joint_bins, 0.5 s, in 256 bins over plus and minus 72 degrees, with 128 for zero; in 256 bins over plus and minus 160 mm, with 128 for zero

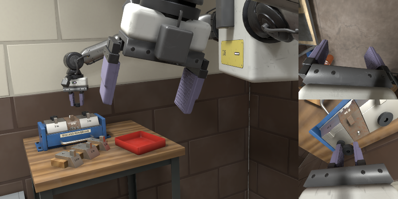R joints 91 44 -110 70 -82 72 -68, 625 -370 156, 0 0 -100, 100 5 0, 27. L joints -35 72 54 132 91 -94 135, 328 452 310, 28 -16 -95, -93 -30 -23, 94. Torso joints 592. Base. Camera 327 812 371, 0 -98 -18, -100 1 -5

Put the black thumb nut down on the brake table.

133 145 121 152 123 123 171 49 128 128 128 128 128 128 128 255 128 128 128 128
